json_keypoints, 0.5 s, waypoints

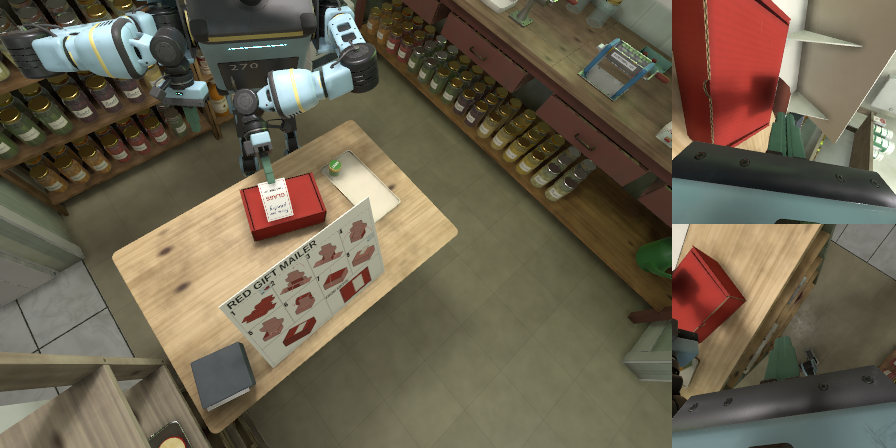R 378 -213 195, 33 0 -94, -32 -94 -11, 0. L 566 -36 162, 86 9 -50, 50 5 87, 0. Base. Camera 1052 -49 950, -37 19 -91, 24 97 10
{"right": {"points": [338.5, -212.2, 307.8, 381.6, -203.1, 195.8, 375.2, -222.0, 193.6]}, "left": {"points": [462.1, -46.3, 221.5, 570.5, -35.0, 170.3, 560.6, -36.0, 152.9]}, "base": [0.0, 0.0, 0.000]}

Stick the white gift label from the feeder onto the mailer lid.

{"right": {"points": [338.3, -212.1, 307.8, 381.5, -203.0, 195.8, 375.2, -221.8, 193.6]}, "left": {"points": [456.7, -46.9, 196.0, 565.2, -35.7, 144.9, 555.2, -36.7, 127.5]}}
